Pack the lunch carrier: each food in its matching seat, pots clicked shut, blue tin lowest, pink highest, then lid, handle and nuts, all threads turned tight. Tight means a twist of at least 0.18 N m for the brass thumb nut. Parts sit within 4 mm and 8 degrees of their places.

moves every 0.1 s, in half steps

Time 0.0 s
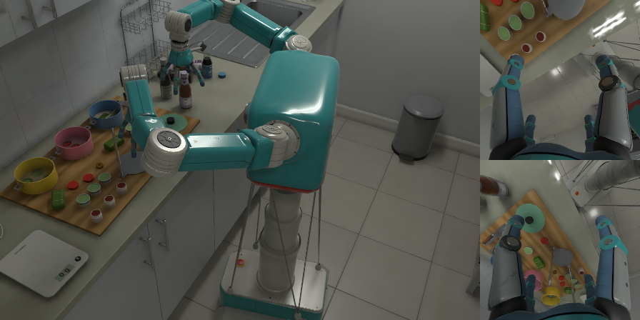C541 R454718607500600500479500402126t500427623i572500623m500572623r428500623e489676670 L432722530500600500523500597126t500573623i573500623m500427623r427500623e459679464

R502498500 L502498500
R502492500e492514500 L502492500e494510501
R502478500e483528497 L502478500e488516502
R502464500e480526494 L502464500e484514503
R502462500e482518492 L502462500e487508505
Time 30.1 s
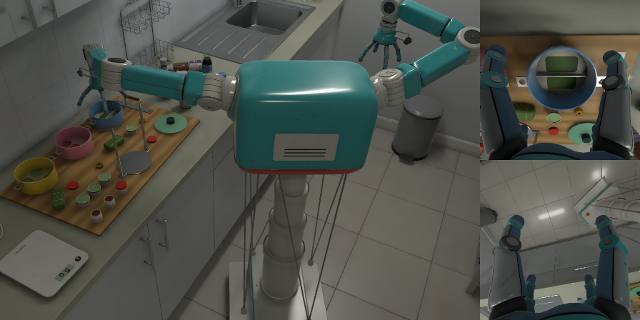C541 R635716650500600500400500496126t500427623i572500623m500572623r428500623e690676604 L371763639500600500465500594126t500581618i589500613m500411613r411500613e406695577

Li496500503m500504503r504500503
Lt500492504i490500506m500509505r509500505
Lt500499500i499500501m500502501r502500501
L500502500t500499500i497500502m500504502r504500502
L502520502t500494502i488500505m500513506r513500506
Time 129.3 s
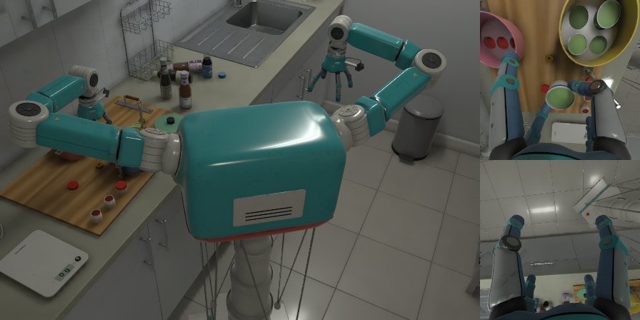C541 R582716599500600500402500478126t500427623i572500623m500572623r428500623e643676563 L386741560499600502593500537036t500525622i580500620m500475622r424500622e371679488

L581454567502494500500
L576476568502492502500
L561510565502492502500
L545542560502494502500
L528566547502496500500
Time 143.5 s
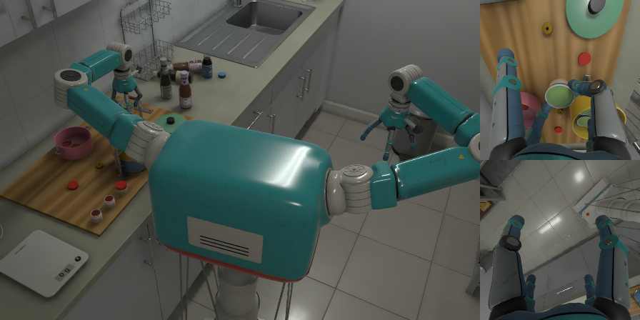C541 R614716525500600500405500530126t500427623i572500623m500572623r428500623e650676463 L401746610500600501596499529037t500525623i585500618m500475623r419500620e380687543

L477440403500498500500
L485456401
L500472402500500500500r501500500
L523492405502500500500r499500499
L544510407502502500500
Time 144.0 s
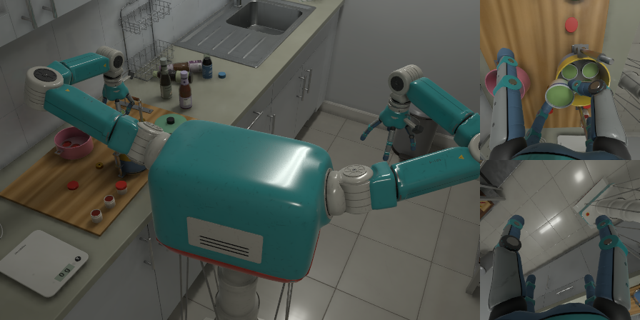C541 R614716525500600500405500530126t500427623i572500623m500572623r428500623e650676463 L400739587499600503596500529037t500525623i585500618m500475623r422500621e372673520

L553522413r501500500e494482452
L555528423500504500500
L541538444r503500501
L522546469
L509548486500500500500
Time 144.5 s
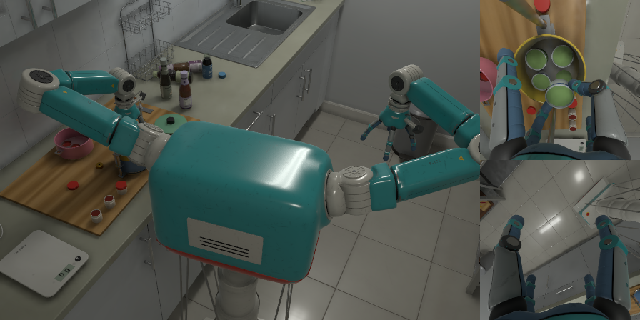C541 R614715525500600500405500530126t500427623i572500623m500572623r428500623e650676463 L412750569499600503596500527037t500525623i585500618m500475623r424500621e371670513

L503538495
L500522498
hold
hold
hold
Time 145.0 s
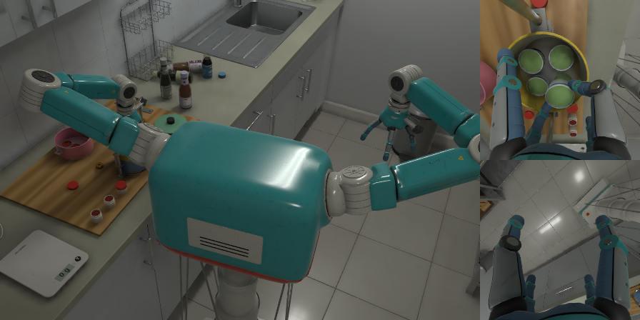C541 R614716525500600500405500530126t500427623i572500623m500572623r428500623e650677463 L412754569499600503596500527037t500525623i585500618m500475623r424500622e371671515

hold
hold
hold
L501506494500502500500
L500516492500504500500
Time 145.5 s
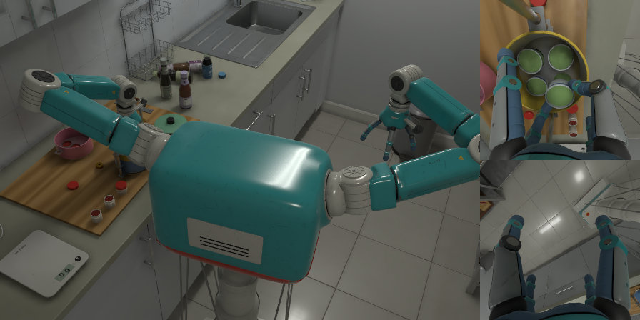C541 R614716525500600500405500530126t500427623i572500623m500572623r428500623e650677463 L412754568499600503596500527037t500525623i585500618m500475623r424500622e371671515

L501528494
L499534496
L500530498
L500520498t500494498m500508498
L500510498t500498499m500503499
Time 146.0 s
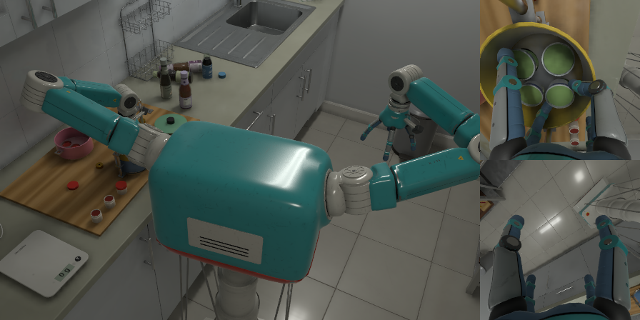C541 R614716525500600500405500530126t500427623i572500623m500572623r428500623e650677463 L412763568499600503597500526037t500525623i585500618m500475623r424500622e371674518

Lt500501500m500499500
L500500500t500502500m500498500
Lt500504500m500497500
Lt500503500
Lt500503500
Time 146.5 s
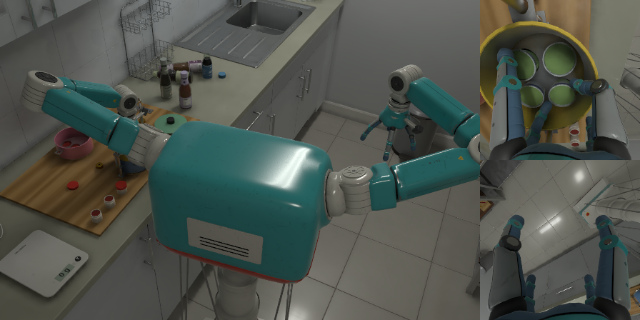C541 R614716525500600500405500530126t500427623i572500623m500572623r428500623e650677463 L412763568499600503597500526042t500528623i585500618m500472623r424500622e371674518

hold
L502496498t500503500
L502480498m500498500
L500460500
L499438504i503500498r495500498
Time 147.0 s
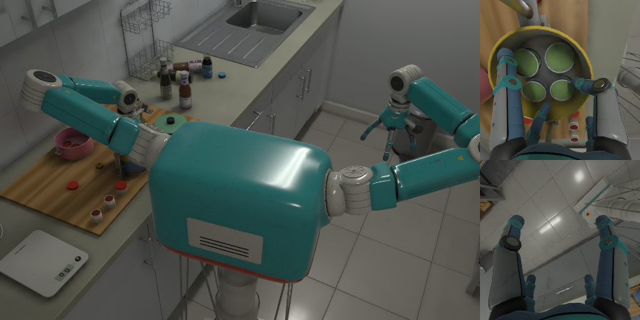C541 R614716525500600500405500530126t500427623i572500623m500572623r428500623e650677463 L412759568499600503597500526046t500531623i585500618m500471623r424500622e371673516

L498420511t500499500i505500496r489500494
L496412528498502500500r488500493
L493408544i509500493r489500493
L491404537496500499500r490500493
L490400519495498497500r492500494
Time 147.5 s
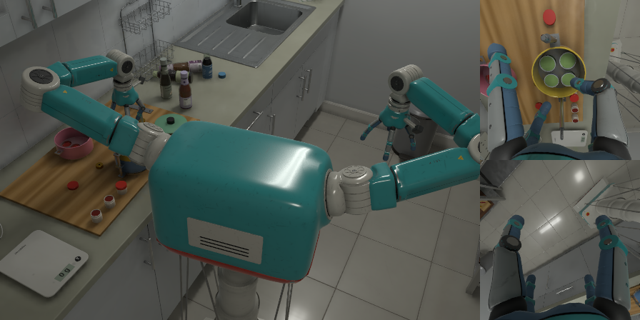C541 R614716525500600500405500530126t500427623i572500623m500572623r428500623e650677463 L410734576500600501597500525046t500530623i593500612m500470623r408500612e371670515

L491418504
L492442500i503500497r497500497
L496470499i502500498
hold
Li503500498
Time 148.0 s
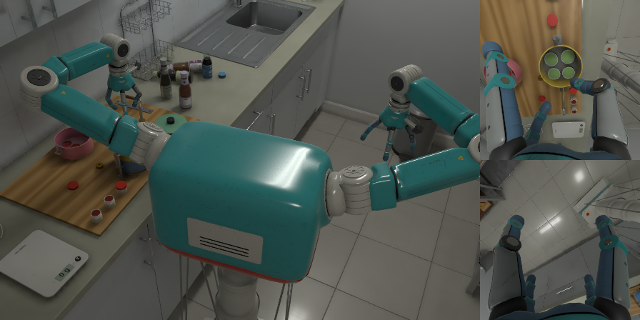C541 R614716525500600500405500530126t500427623i572500623m500572623r428500623e650677463 L409723576500600500597500525046t500530623i594500610m500470623r404500609e371669513

L500498498
Li501500499
hold
hold
hold
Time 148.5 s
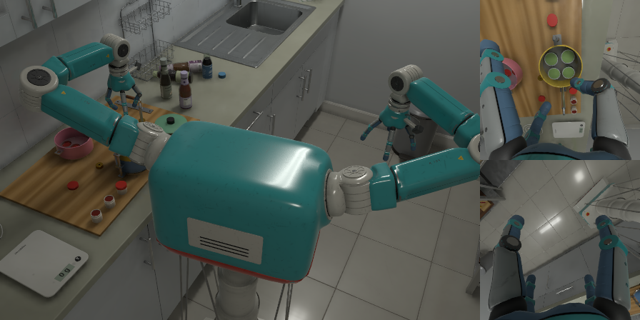C541 R614716525500600500405500530126t500427623i572500623m500572623r428500623e650677463 L409723576500600500597500525046t500530623i596500609m500470623r404500608e371669513

Lt500503502i501500500m500497501r499500500
Lt500521503i503500497m500479503r497500497
Lt500550496i506500494m500450496r494500494
Lt500561483i508500492m500437482r493500492
Lt500550475i508500491m500445472r493500492
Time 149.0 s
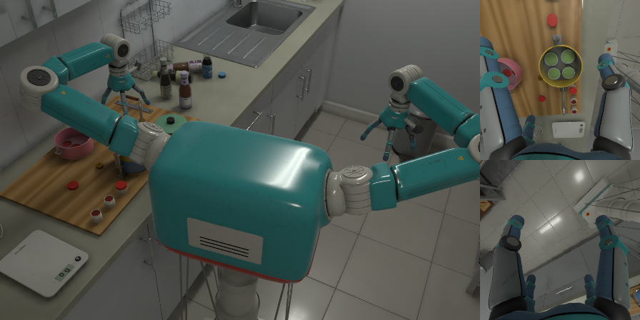C541 R614716525500600500405500530126t500427623i572500623m500572623r428500623e650677463 L409723576500600501597500525126t500585617i602500603m500417618r397500602e371669513

Lt500529478r496500496
Lt500513487
hold
hold
L479504506498484500500t500496503i492500507m500508507r508500507
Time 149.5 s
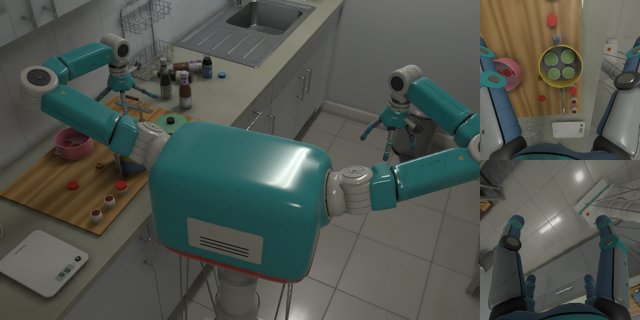C541 R614716525500600500405500530126t500427623i572500623m500572623r428500623e650677463 L409723576500600500596500526126t500604600i604500600m500396601r397500601e371669513

L454512514498464500500t500488510i488500511m500512511r512500510
L427526522500442500500t500491507i490500508m500510508r509500507
L408536528502428500500t500498499i496500502m500504502r503500502
L400548529500420500500t500505494i501500498m500499498r499500498
L402558529500418500500t500502496i505500494m500495494r493500493
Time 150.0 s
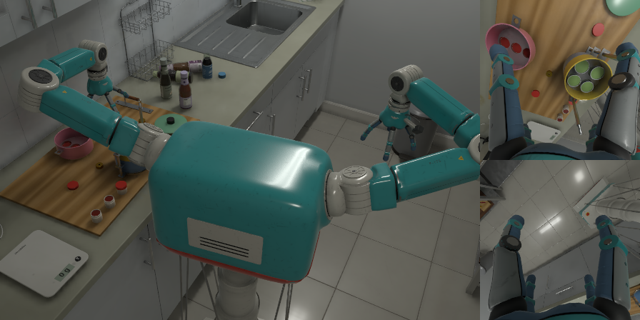C541 R614716525500600500405500530126t500427623i572500623m500572623r428500623e650677463 L390732582501600500569500572126t500592611i590500614m500410614r410500614e371669513

L406566528500418502500t500494504i515500486m500485486r486500486
L405566526500418502500t500489508r486500486
L405566526500420502500t500497502i508500492m500492492r492500492
L405564526500420502500t500495502i496500503m500504503r502500502
L409566525500424502500t500496503i494500505m500506505r503500502
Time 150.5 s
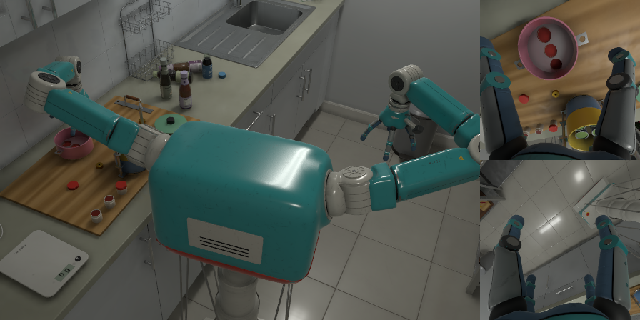C541 R614716525500600500405500530126t500427623i572500623m500572623r428500623e650677463 L362752591501600499493501600126t500584615i598500607m500402607r401500606e371677521

L417562524502432502500t500497503i493500506m500507505r508500506
L442552514502452502500t500497502i497500501m500503501r505500503e507534533
L467538507502472502500i500500499m500500499r502500500
L486518503i502500497m500498497r498500497
L496504499500496500500i508500493m500492493r494500495
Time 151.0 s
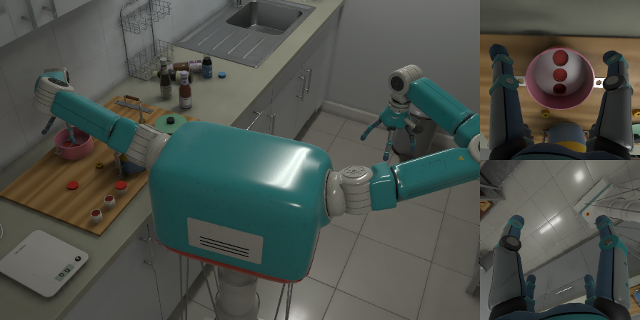C541 R614716525500600500405500530126t500427623i572500623m500572623r428500623e650676463 L351763594500600500462500592126t500580618i590500614m500410614r410500614e372685529

L500498500500500500500i511500490m500489490r489500490
Lt500496502i506500494m500494494r493500494
Lt500500501r497500497
Lt500501500i491500505m500508505r507500504
Li489500507m500511507
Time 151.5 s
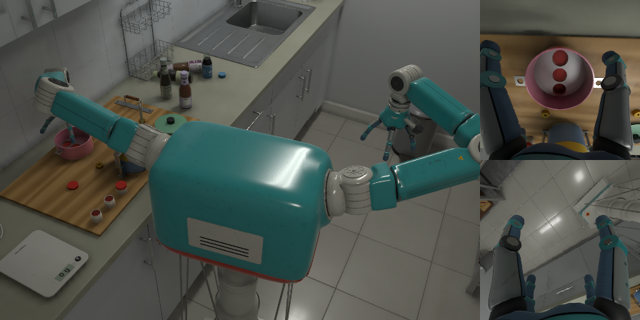C541 R614716525500600500405500530126t500427623i572500623m500572623r428500623e650676463 L351763594500600500462500592126t500580619i593500610m500407610r407500610e372685529

Li488500508m500512508r509500505
Li490500507m500511507r511500507
Li495500504m500505504r505500504
Li496500503m500504503r504500503
L500500498i499500501m500501501
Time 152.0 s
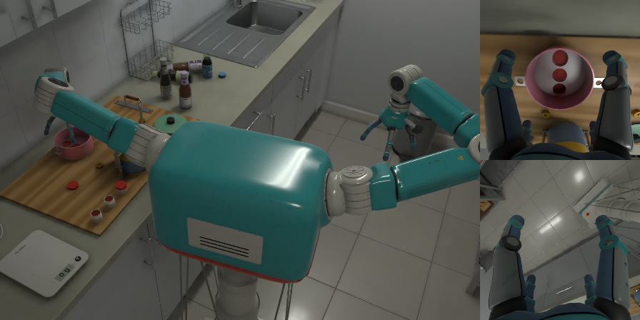C541 R614716525500600500405500530126t500427623i572500623m500572623r428500623e650676463 L351763594500600500462500592126t500580619i582500618m500418618r416500616e372685529

L502518498500502500500t500495503i491500504m500508504r508500504
L502538498498506500500t500501500i499500501m500501501r503500502
L502546498t500501499
L500540498m500498499
L500524498i501500499
